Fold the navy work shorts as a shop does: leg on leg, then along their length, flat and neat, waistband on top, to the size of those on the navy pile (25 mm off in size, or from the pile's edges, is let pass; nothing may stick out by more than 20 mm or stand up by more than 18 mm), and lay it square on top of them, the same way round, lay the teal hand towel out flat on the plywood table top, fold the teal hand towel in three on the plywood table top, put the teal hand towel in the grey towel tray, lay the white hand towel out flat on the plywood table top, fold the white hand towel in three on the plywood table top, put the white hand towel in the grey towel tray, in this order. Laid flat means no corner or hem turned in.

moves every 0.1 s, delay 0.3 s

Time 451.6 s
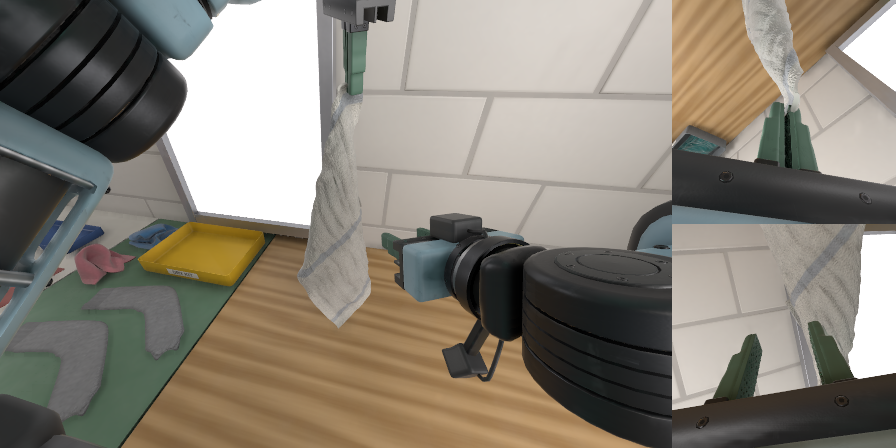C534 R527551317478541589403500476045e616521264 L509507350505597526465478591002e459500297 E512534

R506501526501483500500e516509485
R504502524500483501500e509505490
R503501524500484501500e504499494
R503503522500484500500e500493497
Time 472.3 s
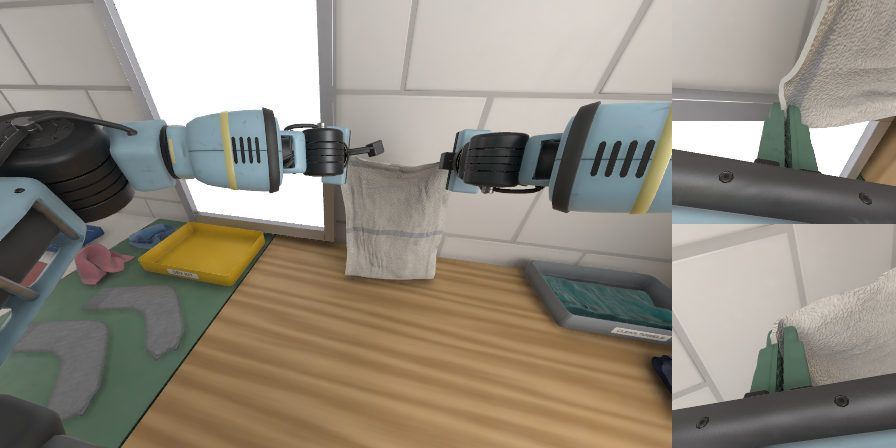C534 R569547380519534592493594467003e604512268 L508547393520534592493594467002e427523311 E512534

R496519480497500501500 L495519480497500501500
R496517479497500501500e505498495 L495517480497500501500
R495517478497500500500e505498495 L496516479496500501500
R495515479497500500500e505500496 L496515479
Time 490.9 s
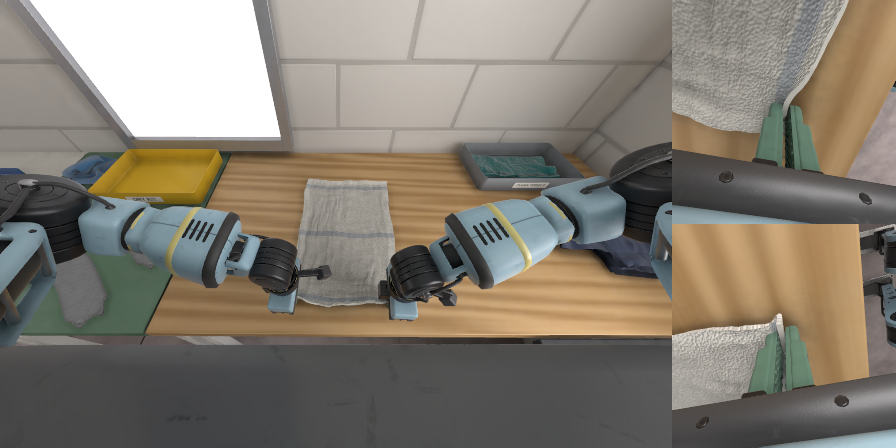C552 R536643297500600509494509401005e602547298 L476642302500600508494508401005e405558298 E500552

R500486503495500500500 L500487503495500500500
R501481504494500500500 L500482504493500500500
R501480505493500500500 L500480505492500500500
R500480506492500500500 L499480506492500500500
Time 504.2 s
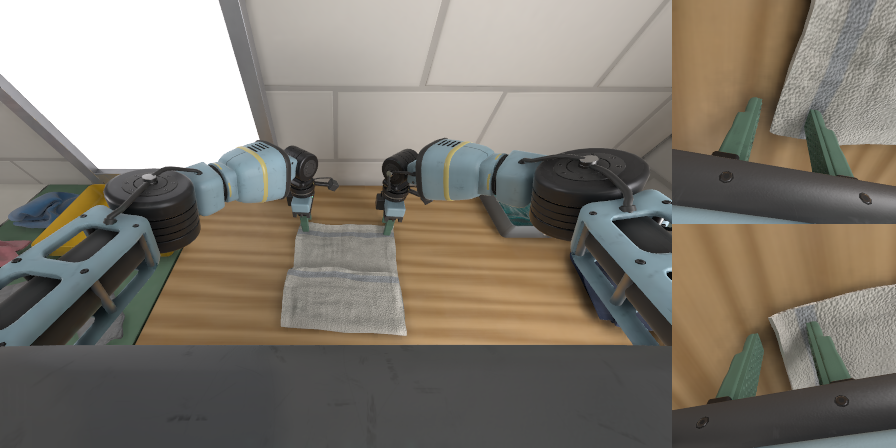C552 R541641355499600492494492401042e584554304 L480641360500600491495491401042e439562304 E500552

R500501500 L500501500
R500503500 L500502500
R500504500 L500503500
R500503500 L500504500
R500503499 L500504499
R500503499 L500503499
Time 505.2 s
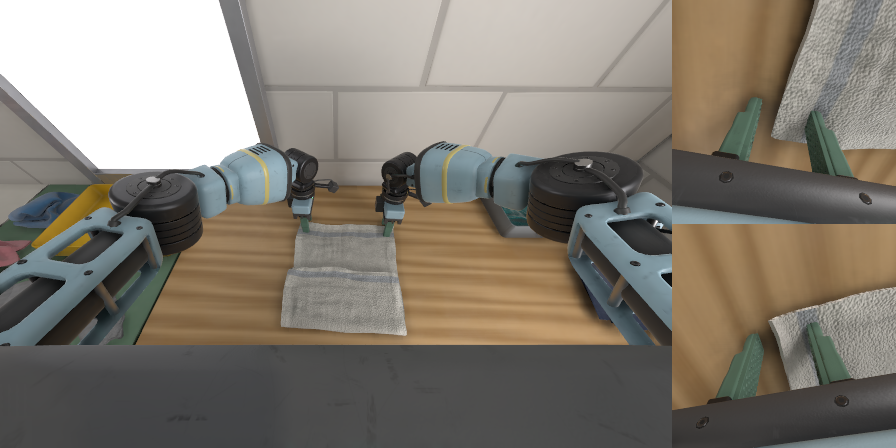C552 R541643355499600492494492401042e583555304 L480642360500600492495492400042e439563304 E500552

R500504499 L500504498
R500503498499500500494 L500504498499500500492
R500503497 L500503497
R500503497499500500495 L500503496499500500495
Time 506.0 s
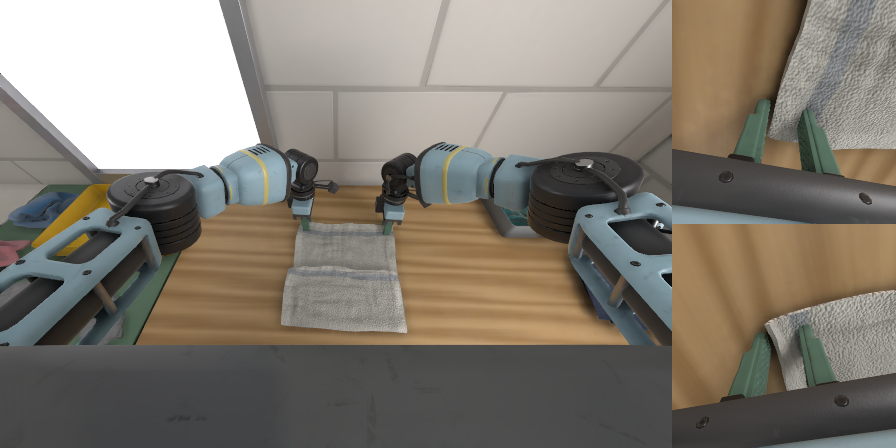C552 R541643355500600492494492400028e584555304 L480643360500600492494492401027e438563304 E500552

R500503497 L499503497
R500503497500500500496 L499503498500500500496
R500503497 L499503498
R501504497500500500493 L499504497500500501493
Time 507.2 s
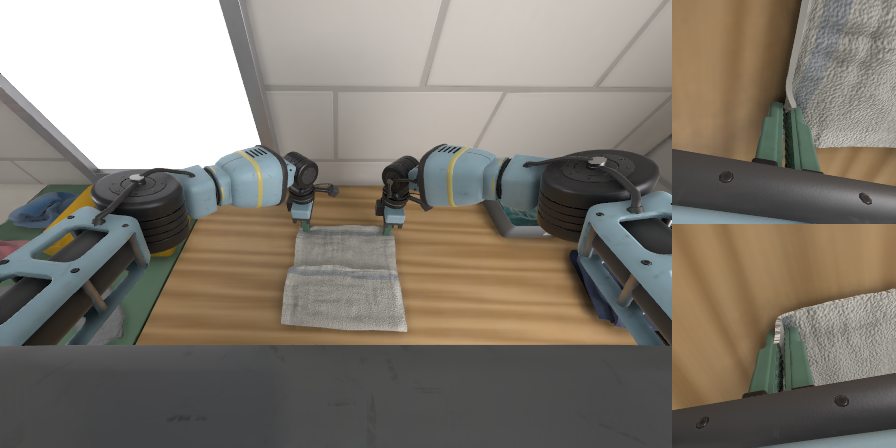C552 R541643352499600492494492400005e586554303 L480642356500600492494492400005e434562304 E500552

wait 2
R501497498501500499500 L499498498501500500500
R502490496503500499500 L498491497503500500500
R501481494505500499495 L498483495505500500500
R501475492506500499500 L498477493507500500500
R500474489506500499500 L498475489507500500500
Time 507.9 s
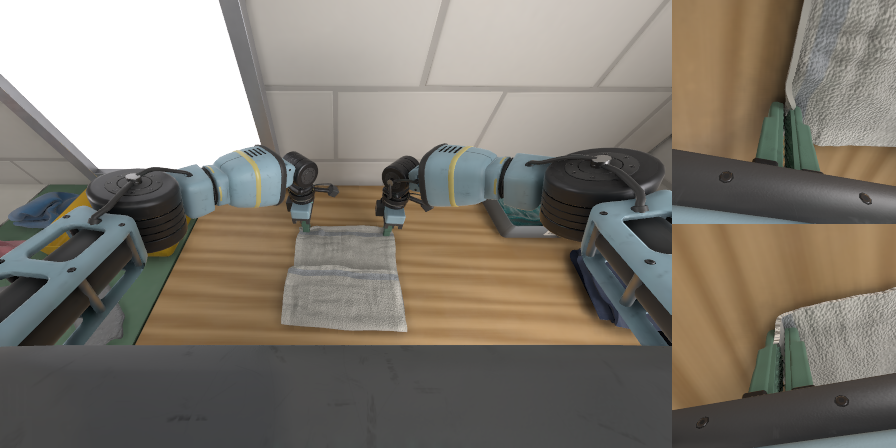C552 R541642351500600493494493400004e587553303 L480641355500600493494493400004e433561304 E500552

R500475487506500500500 L498476487506500499500
R500477485506500500500 L498477485506500499500e478480497
R500479484506500499500 L498479483506500500500
R499482481505500499500 L498482480505500500500
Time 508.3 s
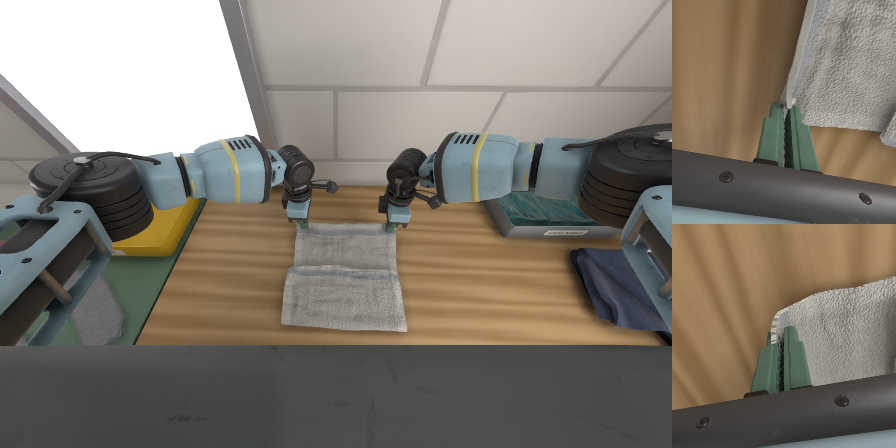C552 R541632347501600502494502400003e594544301 L479632352500600503494503400004e424555304 E500552

R499485478505500499500 L498486478504500500500
R499488476505500499500 L498488476504500500500
R499490474504500500500e508486494 L498490474504500500500
R499493473504500500500 L498493473504500500500
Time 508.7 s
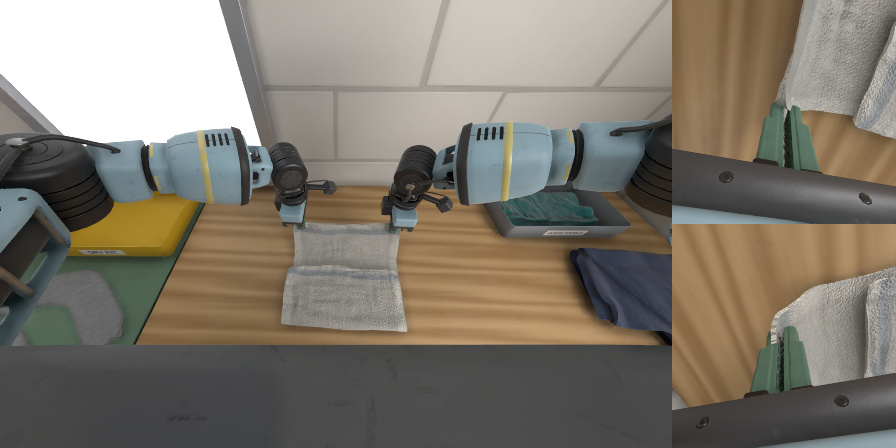C552 R540624341501600510494510401003e600536299 L479624346501599511494511401004e414547303 E500552

R499495474504500499500 L498495473504500500500e490492496
R499497474504500499500 L498496473504500500500
R499498474505500499500 L498497473504500500500
R499498474505500500500 L498499473504500500500
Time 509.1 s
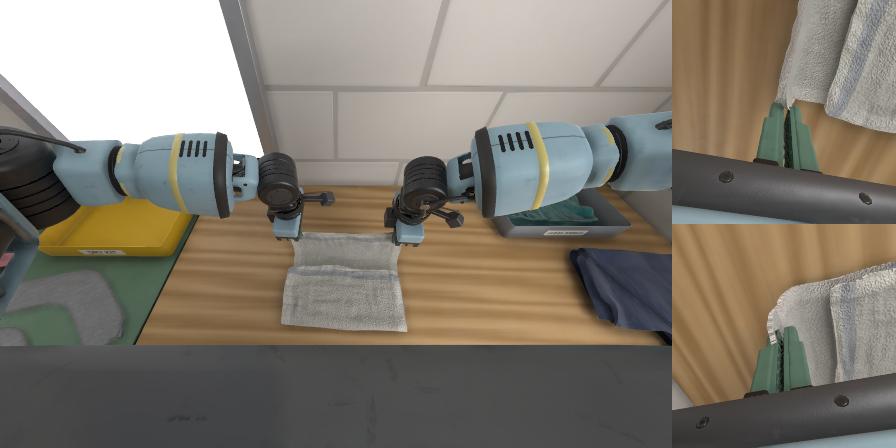C552 R540619328501598517494517402003e604530296 L478619333502598518494518402004e408544300 E500552

R499500474504500500500 L498500473504500500500
R499503474504500499500 L498502473504500500500
R499506475505500499500 L498505474504500500500
R499509476505500499500e494506504 L498510475504500500500e500505500
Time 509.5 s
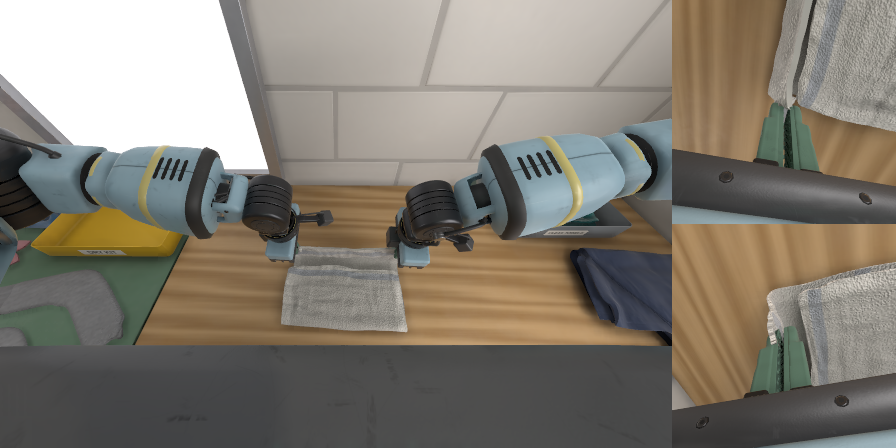C552 R539617317501597524494524403003e607529294 L478618322502597524494525403004e404542298 E500552

R499512477504500499500e492508506 L498512476504500500500
R499511482503500499500 L499511481504500500500
R499509487503500500500 L499509486
R500504494 L500504493
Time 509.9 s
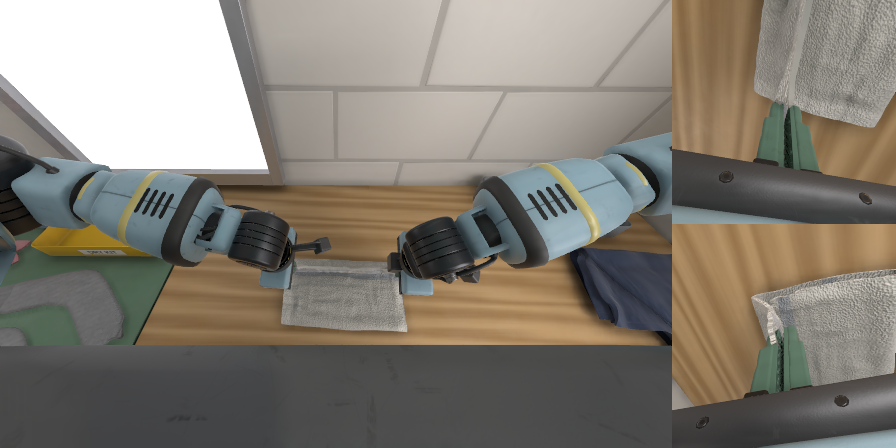C552 R539620307502595530495530405003e606531295 L477620312502595530494530405004e402543298 E500552

hold
L500500500
hold
hold
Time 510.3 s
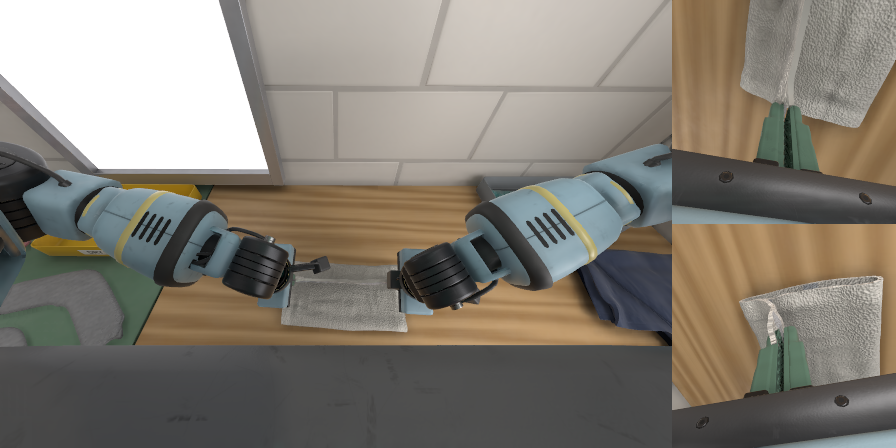C552 R538623301502594533495534406003e604534296 L477623305502594533494533406003e403546298 E500552

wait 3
R500503496501500499500 L499503496502499500500
R499507492502500499500 L499507492503499500500
R499510487504500500500 L499511487503500500500
R499512485504500500500 L499513485504500500500
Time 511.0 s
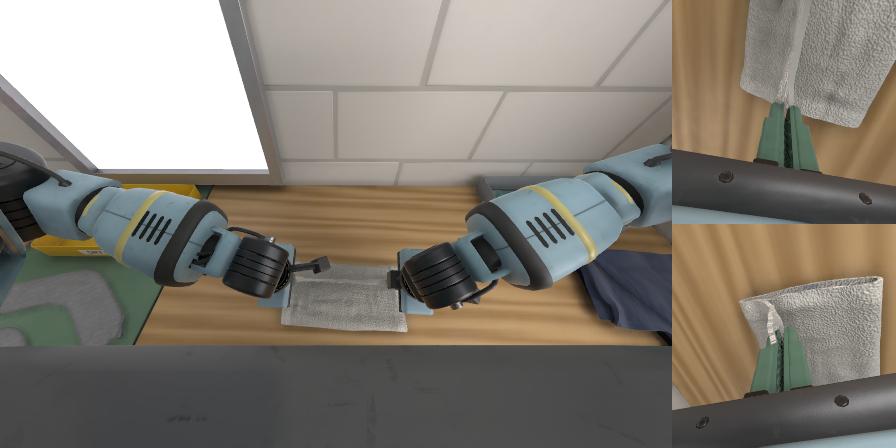C552 R538623301502594533495533406003e604534296 L477623305502594533494533406003e403546298 E500552

R499514485504500500500 L499514484504500500500
R499515486504500500500 L499515485504500500500
R499517485504500500500 L499516485
R499517486e487519504 L499516486502500500500
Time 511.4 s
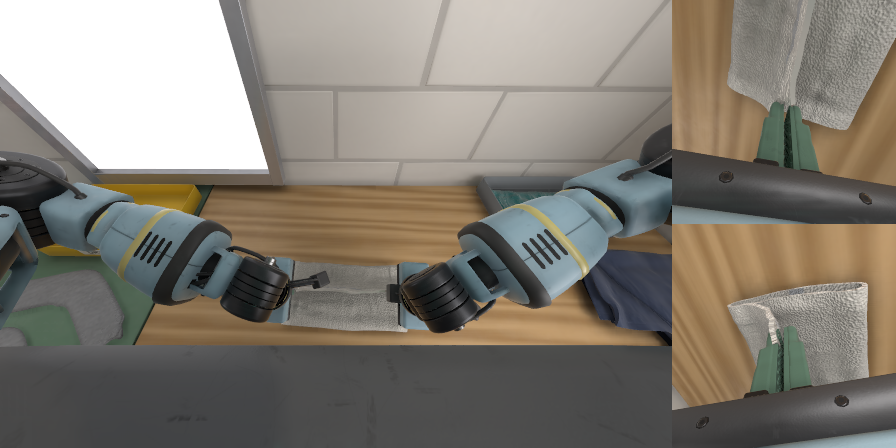C552 R538627296502593537495537407003e602540298 L476627301502593538495538408003e405551298 E500552

R500513490501500499500 L499513489
R500509494501500499500 L500509492
R500505497 L500505496
hold
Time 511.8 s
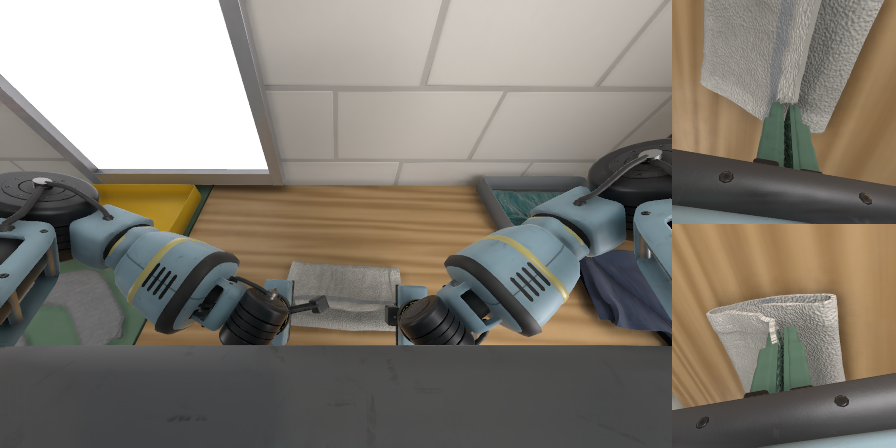C552 R537634290502591542495542409003e597549300 L476634294502591542495542409003e407559298 E500552

R500500500
hold
R500500500500500500510 L500500500500500500505
R501499501500500500506 L500500501
R501499502500500500510 L500499503500500500513
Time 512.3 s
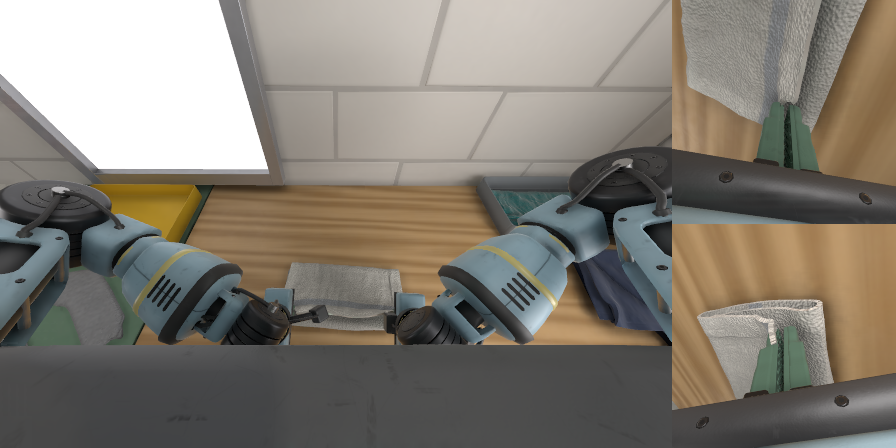C552 R537637289503591542495542409003e595551300 L476637292502591542495542409003e408561298 E500552

R500498504 L500498504e502494502
R500498505500500500518 L500498504500500501506e502494502
R500498504 L501498504e501496501
R500499502 L501498503
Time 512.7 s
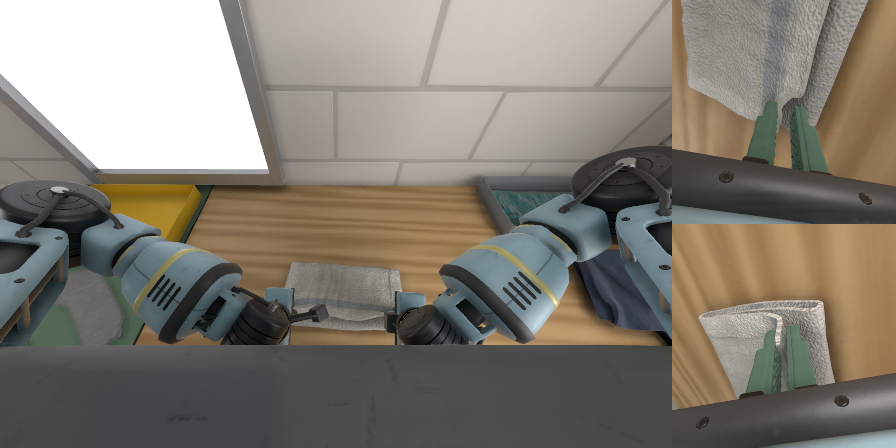C552 R537636289503591542495542409008e596551300 L476637293502591542495542409020e407561298 E500552

R500500501
hold
hold
hold
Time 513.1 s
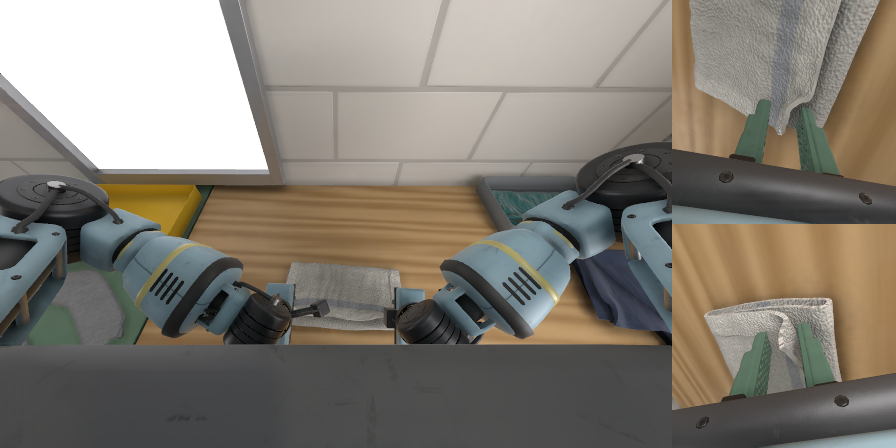C552 R537636291503591542495542409026e596550300 L476636295501591542495542409026e408560299 E500552

R500500495496500501500 L499501495497500500500
R499501490492500501500 L499501490492500500500
R499501484487500501500 L499501484487500500500
R499501479484500501500 L499501479484500500500
R498501476483500501500 L498501476483500500500
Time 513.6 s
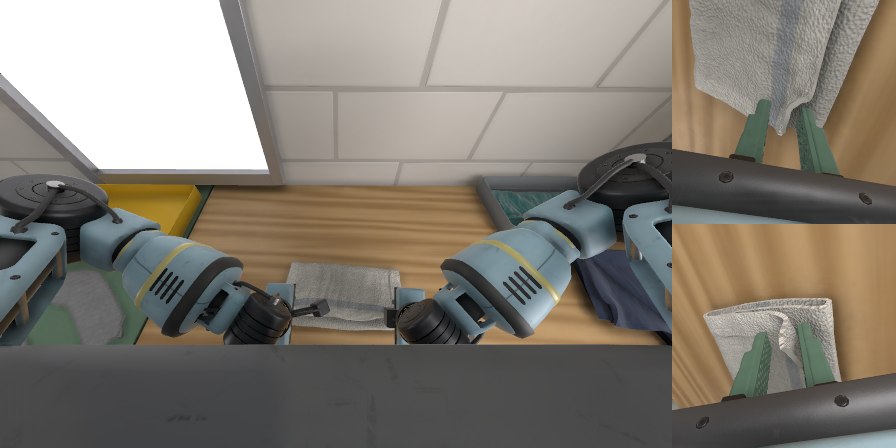C552 R537636290502592540495540409026e597549300 L476636294501591541495541409026e408559299 E500552

R498499476483500501504e505493499 L498500476482500501504
R499492481482500501500e507486497 L499493481482500501500
R499485488483500501511e510481496 L500485489483500501508
R499479496486500501500e510478495 L500479496487500501500
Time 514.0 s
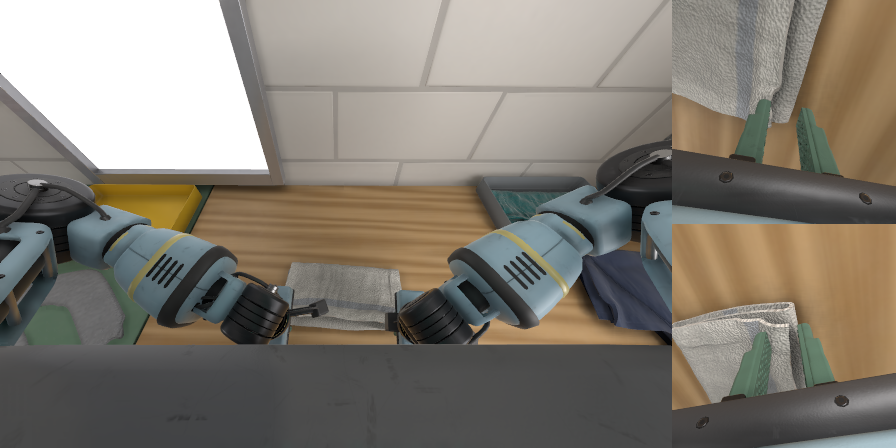C552 R537636283501597523495523403026e600548299 L476636287502597523495523403026e405558298 E500552

R500477502489500501508e510479494 L500477501490500501508
R500476509493500501500e510481493 L500476510492500501500
R501479515495500501504e509484493 L501479516494500500504
R501485517496500500500e505488496 L501485517496500500500
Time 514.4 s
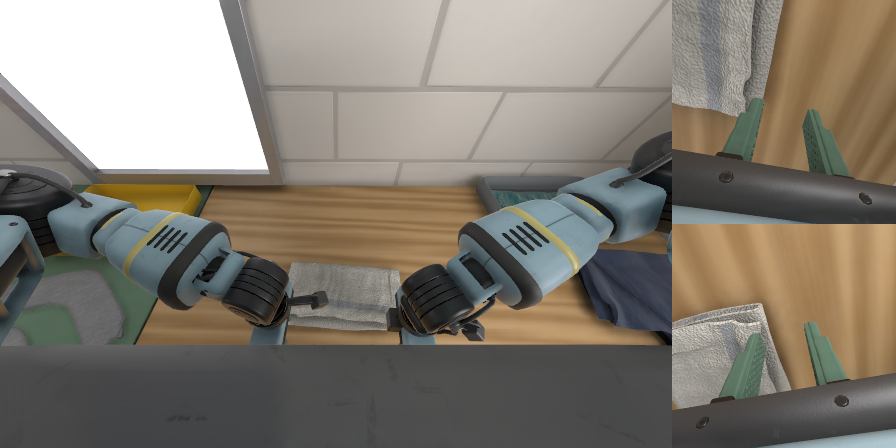C552 R537632276500600498494498400038e603541297 L475632280500600498495498400038e403554297 E500552

R501490514497500500500 L500491514
R500495508 L500496508
R500498503 L500498503500500500500
L500500500
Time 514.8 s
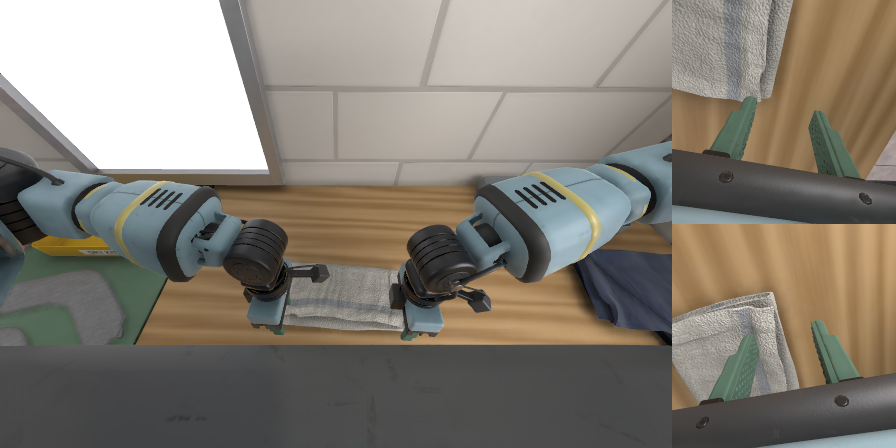C552 R537622282499599487494487401050e607533295 L475622285500599487495487401050e401547297 E500552

hold
R500500500 L499500500
R498498502500497500500 L494497501e495494497
R495496504501493500503 L488494503501499500503
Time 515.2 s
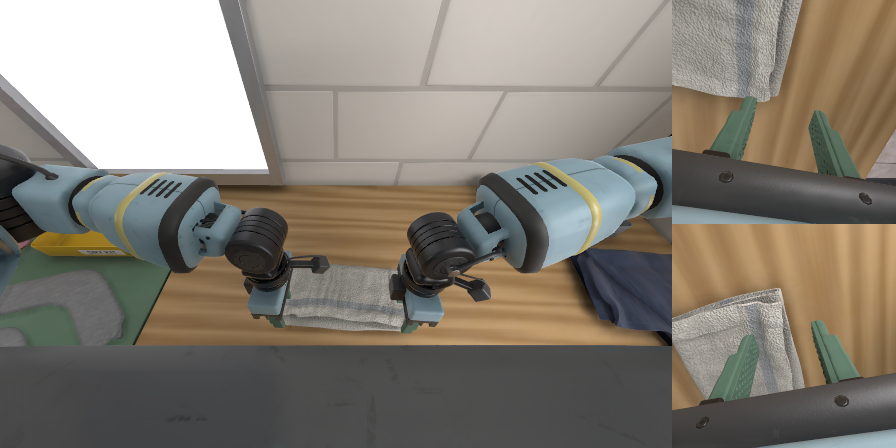C552 R537620284499599486495486401050e608532294 L475620287500599487495487401050e401546297 E500552

R491493507501488500500 L481491505502499500500
R489492509501485500504 L476490507502498500503
R487491510501484500500 L474488508503498500500
R486492509501484500500 L473488507503498500500
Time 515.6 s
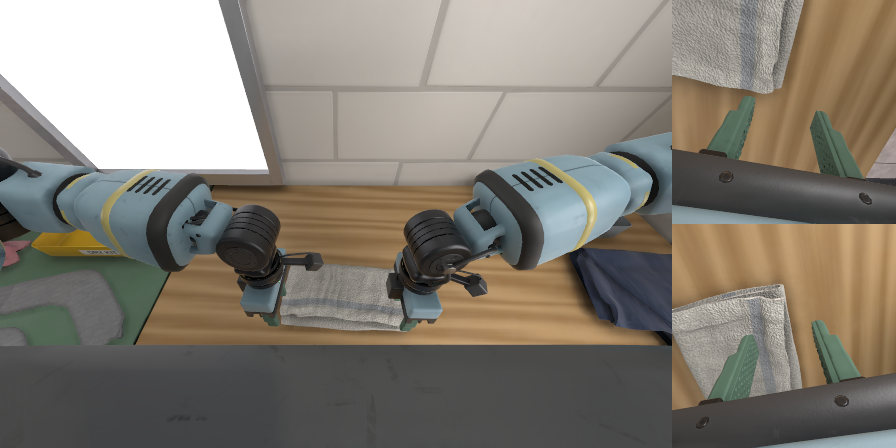C552 R535619285500599487502487401053e606532295 L472619288500599488495488401053e399545296 E500552

R485494508501484500500 L474489507503499501500
R484495509501484500503 L474491507502499501504
R483497509501484500500e479494507 L475492507502498500500
R482498509501484500500e478496507 L474493507502498500500
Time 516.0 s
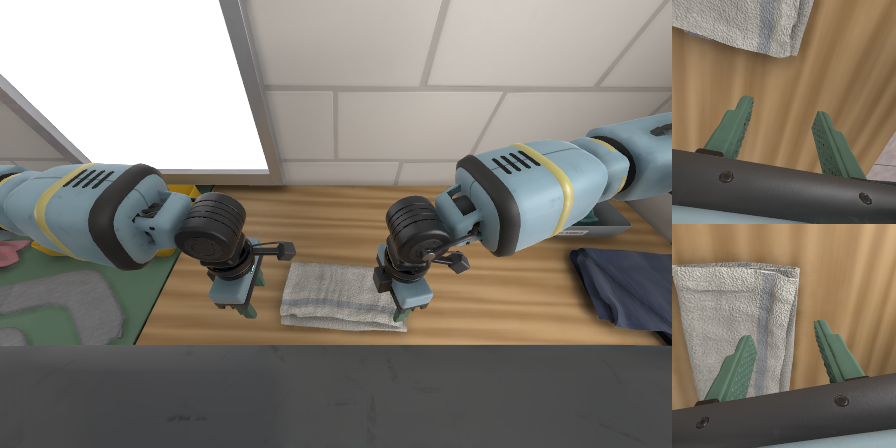C552 R530616289503599489525488404055e600530298 L461614292500600492498492400056e388541288 E500552

R480499508502484500500 L474494507502499500500
R479500508501484500504 L474494506
R477500509501484499500 L474493507502500500500e483495477
R476500508501484499500 L473495507
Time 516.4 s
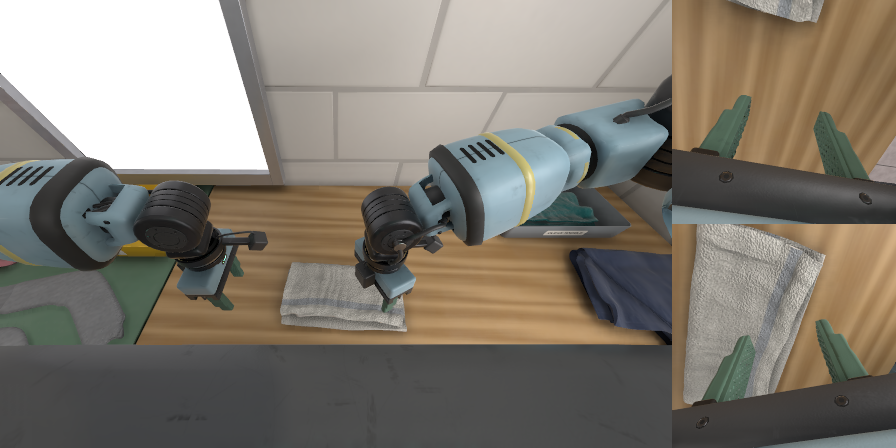C552 R523615293505599491545490411058e591528301 L451611295500600495500495400060e378539279 E500552

R474500508501484500500 L473496507
R473499508501484500504 L474495507501500501500
R473500508501484499500 L475496507502500501500
R473500508501484499500 L476496506
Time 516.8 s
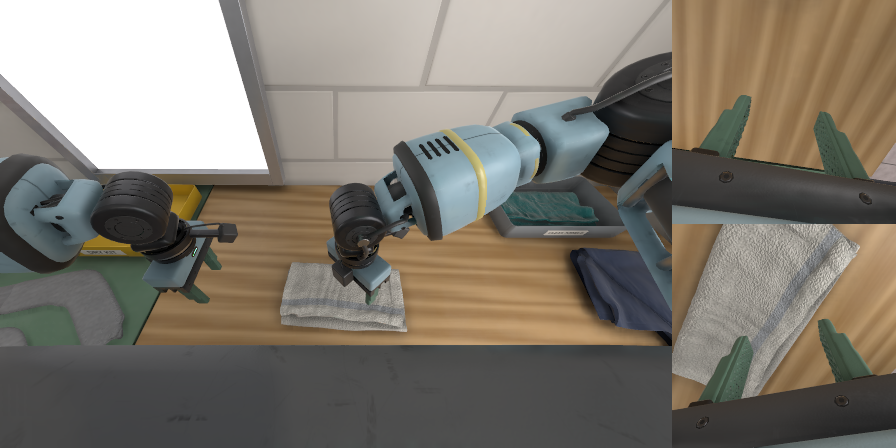C552 R514615296508599494565490424062e580529304 L439608297500600497500497400060e370538269 E500552

R473501508501484500500e472501501 L477497505501500500500
R474500507501484500504 L479497504501500500500
R475502507500484499500 L481498503501500500500
R475505506498484499500 L482498503
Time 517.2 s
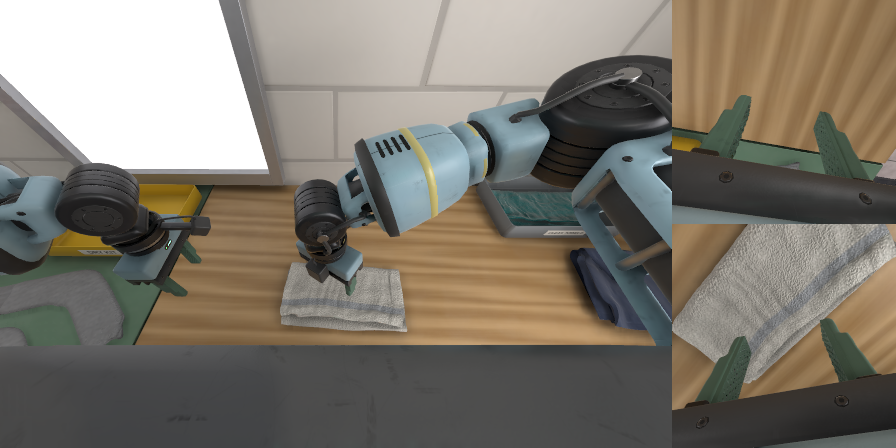C552 R502614299510599497581490442066e569531305 L429606300500600499500499400060e365539259 E500552

R475508506498484499500 L483498502
R475511506498484499503 L483498502
R475514506498484499500 L484498501
R476515506498485499500 L486499501
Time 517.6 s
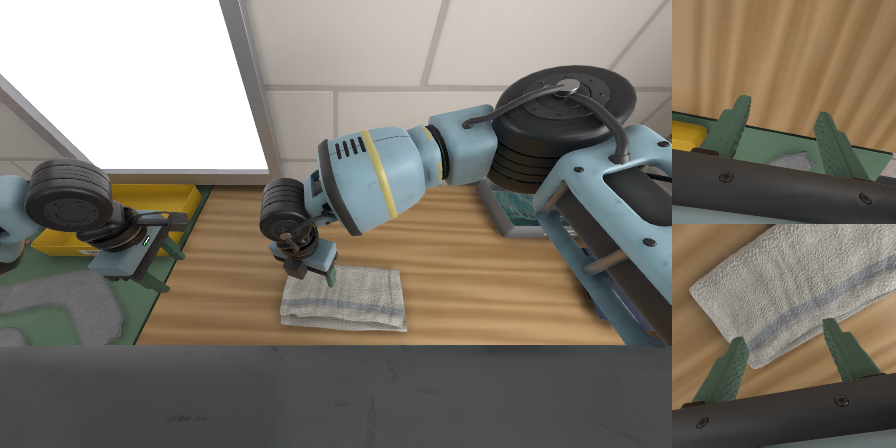C552 R490616302512599499593489466070e557533305 L419605301500600500500500400060e361540252 E500552

R481512505499488500500 L490500501
R487508503500492500500 L493500500
R494504501500496500500
hold
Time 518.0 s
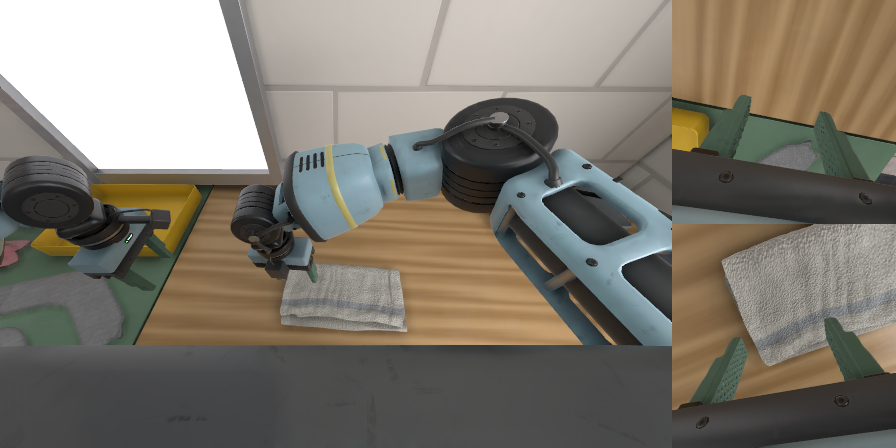C552 R479622305514599499598486489073e546539304 L412604302500600500500500400060e360541247 E500552

hold
R500506500
R500513500500500500500
R500520499
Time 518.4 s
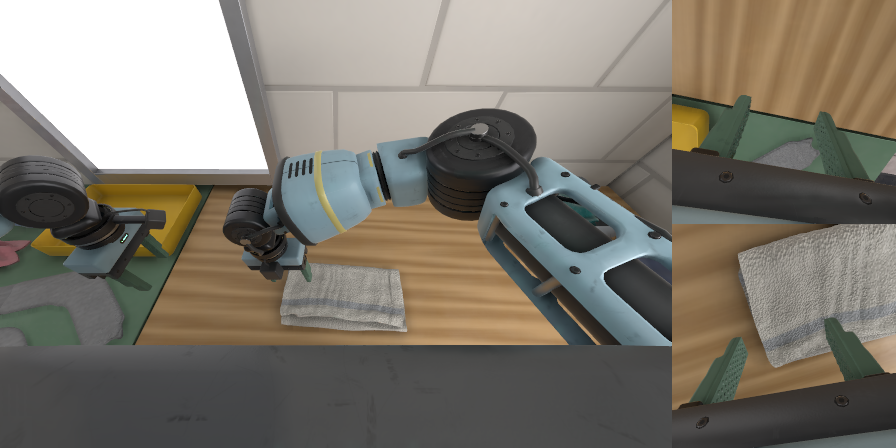C552 R477623305514599499599486494073e542542303 L411604302500600500500500400060e359541246 E500552

R500524499
R500526498
R500525498
R500520499
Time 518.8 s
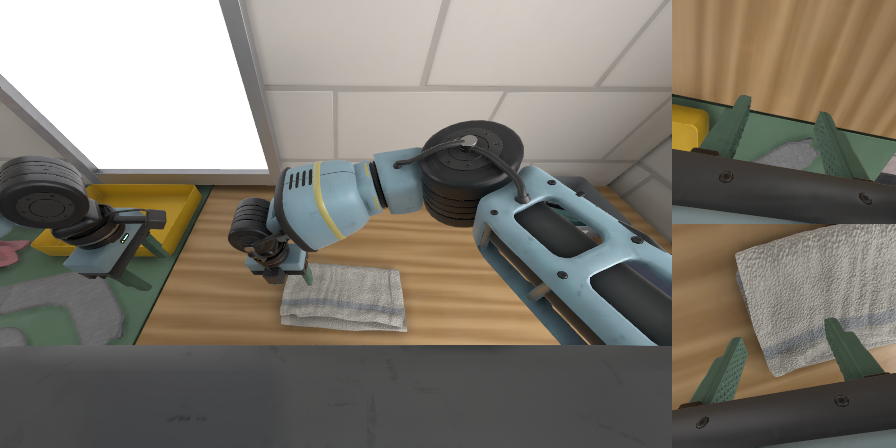C552 R477629305514599499599486494073e541545303 L411604302500600500500500400060e359541246 E500552

R500514499
R500507500
hold
hold
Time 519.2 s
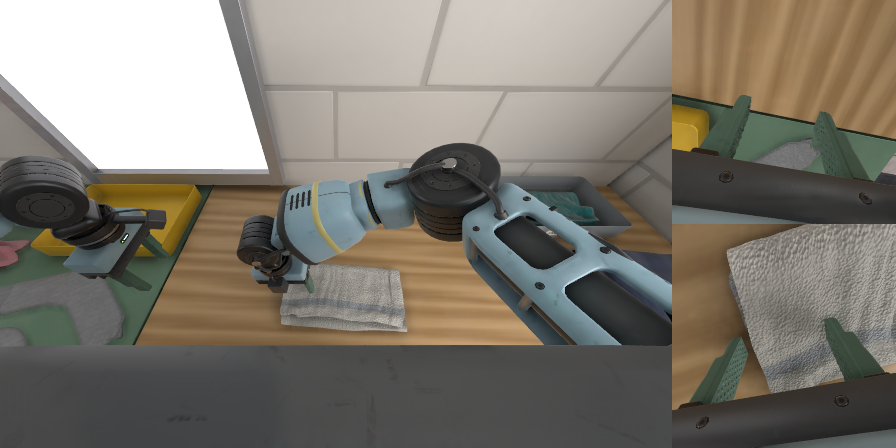C552 R477639304514599499599486494073e539551302 L411604302500600500500500400060e359541246 E500552

hold
R500501500
R500503500
R500504500
R500504500
R501504500
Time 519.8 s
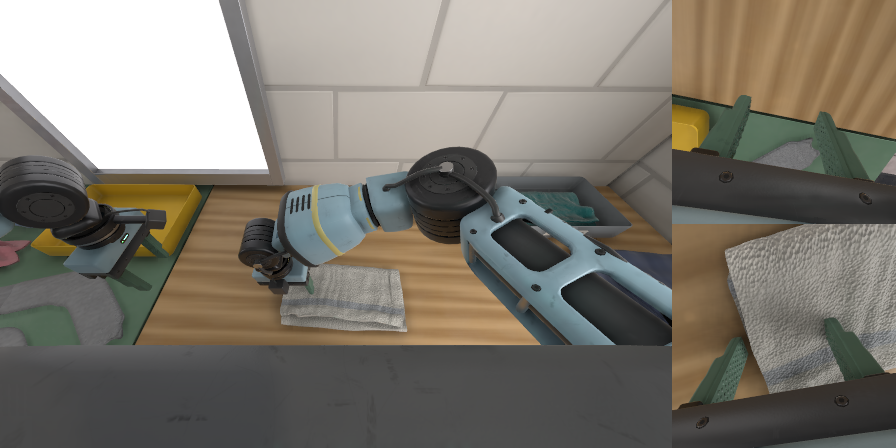C552 R477640304514599499599486494073e539552301 L411604302500600500500500400060e359541246 E500552

R501504500
R501504500
hold
hold
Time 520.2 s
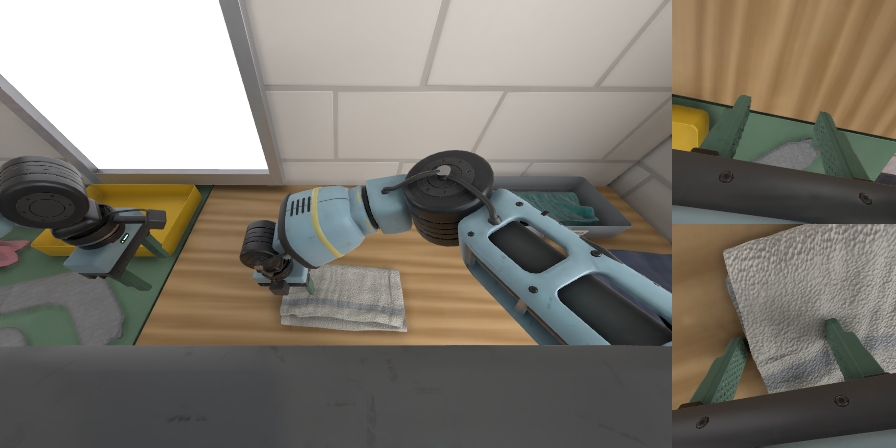C552 R477642304514599499599486494073e539553301 L411604302500600500500500400060e359541246 E500552

hold
R502504500500500499495
R503504500500500498500
R504503499500500497492
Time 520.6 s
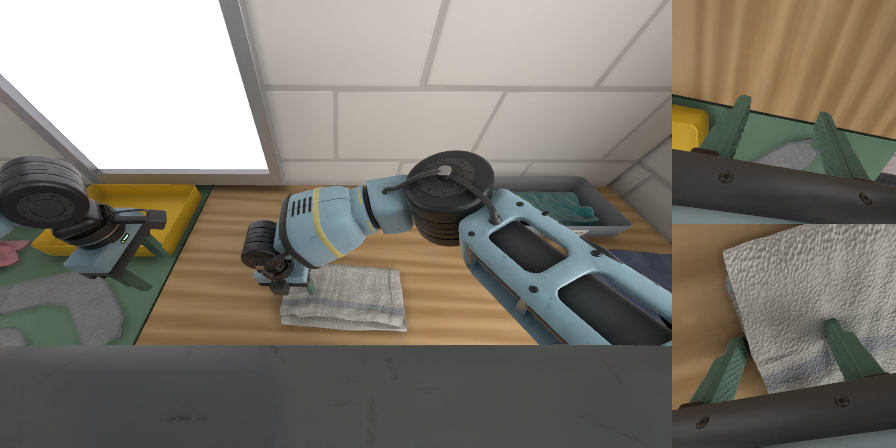C552 R476642304513599499599487494073e539553301 L411605302500600500500500400060e359541246 E500552

R505503499499500497500
R506503499499499497492
R506504499500499496500
R506503499500500497493
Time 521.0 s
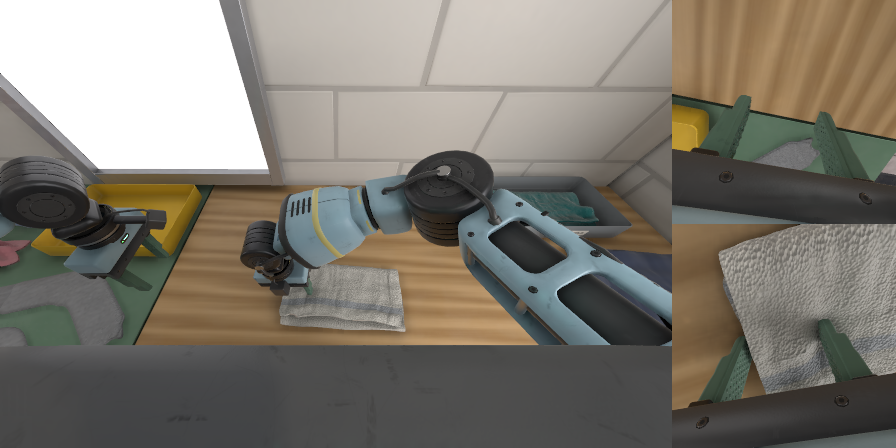C552 R477642304514599500599486494062e539553301 L411605302500600500500500400060e359541246 E500552

R506504499500500497500
R506503500499500497493 L500500501
R506504500499500496500
R505503500500500497494
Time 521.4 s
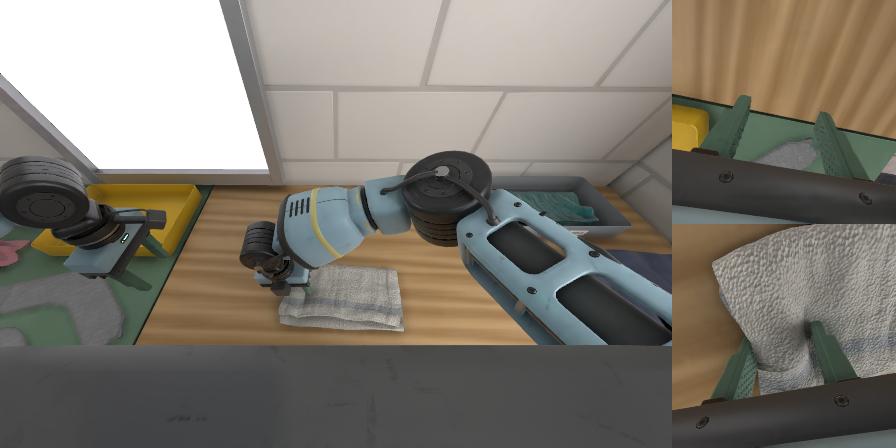C552 R478642304517599499598483494048e539553301 L411604302500600500500500400060e359541246 E500552

R506504500500500497500
R506503500500500497493
R507503500500500497500
R505503500500500498493
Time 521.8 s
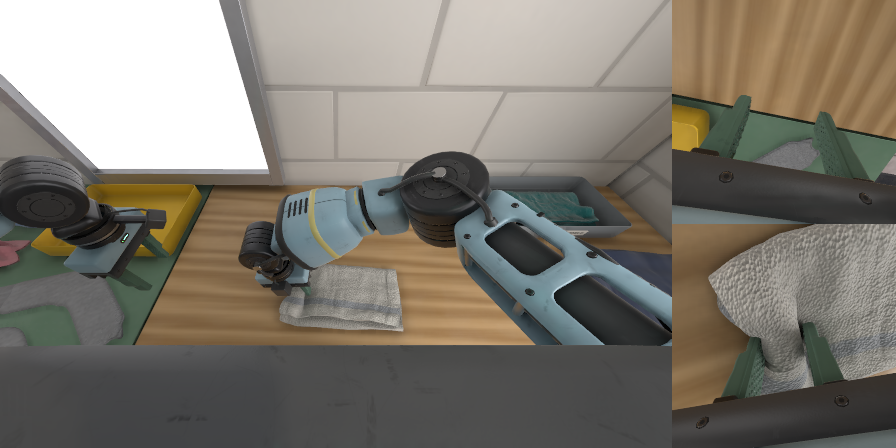C552 R479642304520598499598480494035e538553301 L411604302500600500500500400060e359541246 E500552

R505503500500500498500
R504503500500500498492
R504503500499500498500 L500500500
R504503500499500498490
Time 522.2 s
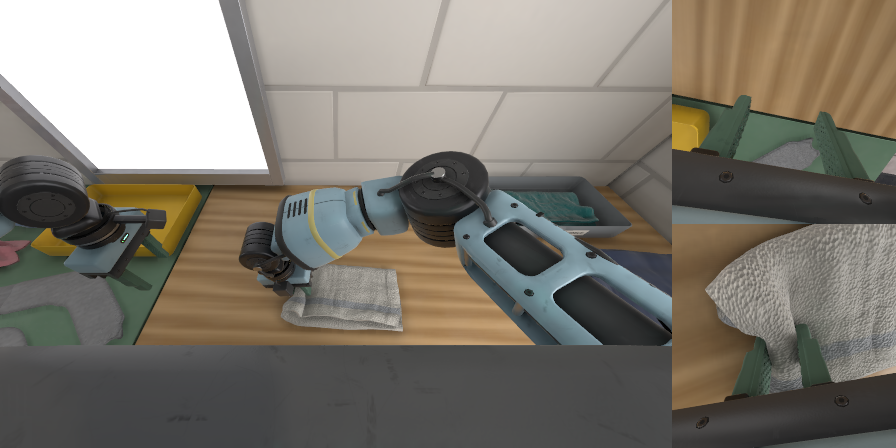C552 R481642304523597499597477494023e537553301 L411604302500600500500500400060e359541246 E500552

R505503500500500497490
R505503500500500498492
R503503500500500499492
R502504500500500500493
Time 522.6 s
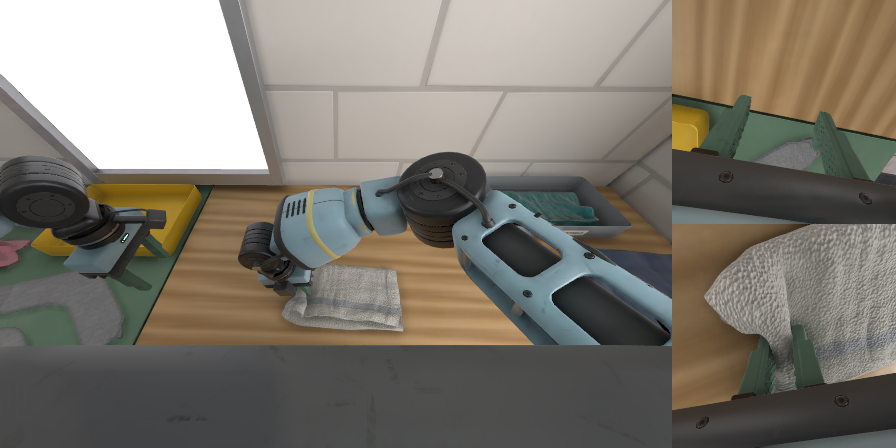C552 R482642304526597498596474495016e537553301 L411604302500600500500500400060e359541246 E500552

R502504500500500500493
R502504500500500500493
hold
hold
R502496500
